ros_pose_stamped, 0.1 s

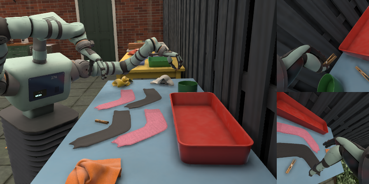R 480 65 233, 0 0 -100, 100 0 0, 81, tips 13 -10 103, 18 89 104, 3 90 105. L 561 576 189, 36 12 -93, -88 -29 -37, 7, tips 13 -27 104, 17 -47 105, 3 -47 105. Base. Camera 1222 -502 425, -64 71 -29, 75 66 -4
right_pose: {position: {x: 0.4804, y: 0.0652, z: 0.2329}, orientation: {x: -0.707, y: -0.707, z: 0.001, w: 0.000}}
right_gripper: {position: 0.0806}
right_thumb: {thumb_x: 0.0126, thumb_y: -0.0103, thumb_z: 0.1033}
right_index: {index_x: 0.0178, index_y: 0.0890, index_z: 0.1043}
right_middle: {middle_x: 0.0034, middle_y: 0.0896, middle_z: 0.1053}
left_pose: {position: {x: 0.5605, y: 0.5764, z: 0.1892}, orientation: {x: -0.796, y: 0.574, z: -0.112, w: 0.154}}
left_gripper: {position: 0.0074}
left_thumb: {thumb_x: 0.0126, thumb_y: -0.0271, thumb_z: 0.1042}
left_index: {index_x: 0.0173, index_y: -0.0471, index_z: 0.1053}
left_middle: {middle_x: 0.0032, middle_y: -0.0471, middle_z: 0.1050}
base: {forward: 0.0000, left: 0.0000, turn_left: 0.000}

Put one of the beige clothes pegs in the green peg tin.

right_pose: {position: {x: 0.4807, y: 0.0650, z: 0.2328}, orientation: {x: -0.707, y: -0.707, z: 0.001, w: 0.000}}
left_pose: {position: {x: 0.5567, y: 0.6193, z: 0.1730}, orientation: {x: -0.806, y: 0.561, z: -0.107, w: 0.159}}
left_gripper: {position: 0.0000}
left_thumb: {thumb_x: 0.0137, thumb_y: -0.0401, thumb_z: 0.1001}
left_index: {index_x: 0.0169, index_y: -0.0383, index_z: 0.1020}
left_middle: {middle_x: 0.0035, middle_y: -0.0425, middle_z: 0.1030}
